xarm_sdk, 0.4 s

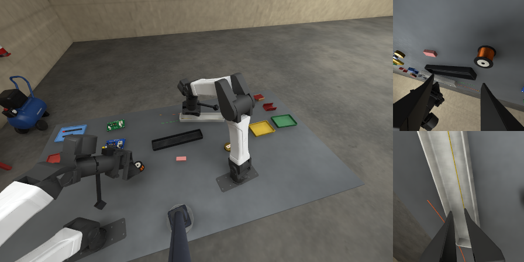R 469 -275 55, 32 -8 -94, -87 37 -33, 19. L 223 125 115, 33 -61 -72, 70 67 -24, 75. Camera -90 -29 640, 58 -24 -78, -38 -92 0
right.set_servo_cartesian([469.1, -275.3, 54.6, -160.8, 2.9, -111.8])
right.set_gripper_position(215)
left.set_servo_cartesian([222.8, 125.3, 115.1, -161.5, 40.6, 146.0])
left.set_gripper_position(850)

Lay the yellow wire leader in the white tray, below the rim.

right.set_servo_cartesian([450.7, -277.0, 94.5, -145.7, 8.9, -109.0])
right.set_gripper_position(680)
